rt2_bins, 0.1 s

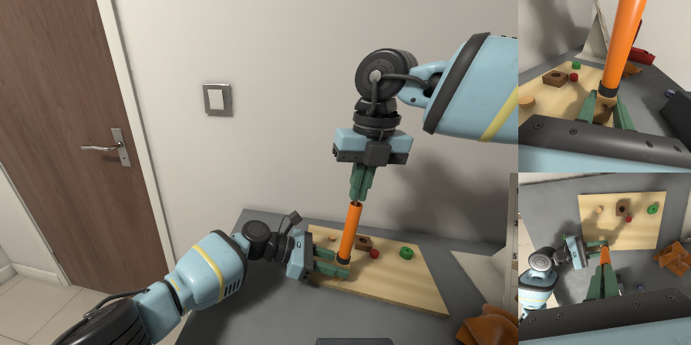R 580 -190 243, 0 0 -100, -11 -99 0, 4. L 575 -189 51, -19 -96 -19, -98 19 0, 28. Base. Camera 223 0 465, 90 0 -45, 0 -100 0

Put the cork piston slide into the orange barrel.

0 128 129 126 128 128 128 255 128 128 128 128 128 128 255 128 128 128
